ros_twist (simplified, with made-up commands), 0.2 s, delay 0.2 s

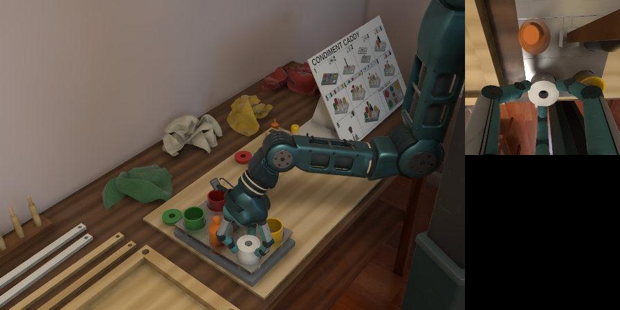R 183 331 90, 1 0 -100, -9 -100 0, 44, tips 0 -30 152, 27 16 152, -25 14 152. Base. Camera -532 614 887, 76 -28 -59, -37 -93 -5

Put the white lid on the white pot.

twist: {linear: {x: 0.001, y: -0.001, z: 0.006}, angular: {x: 0.00, y: 0.00, z: 0.00}}
gripper: {position: 0.044}
thumb: {thumb_x: 0.000, thumb_y: -0.057, thumb_z: 0.020}
index: {index_x: 0.075, index_y: 0.050, index_z: 0.030}
middle: {middle_x: -0.071, middle_y: 0.033, middle_z: 0.025}
cmd_vel: {linear: {x: 0.000, y: 0.000}, angular: {z: 0.00}}
